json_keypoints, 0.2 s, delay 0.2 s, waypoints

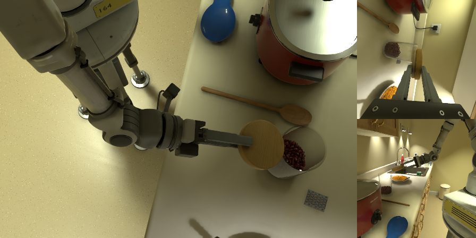R 540 135 228, 54 76 -37, 22 30 93, 24. Camera 601 -49 972, -22 13 -97, 53 85 0
{"arm": {"points": [475.2, 43.9, 272.2, 535.3, 128.1, 207.4, 544.8, 141.3, 248.5]}}

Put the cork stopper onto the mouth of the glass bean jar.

{"arm": {"points": [518.2, 125.6, 306.1, 577.9, 204.0, 236.9, 584.1, 212.2, 254.5]}}
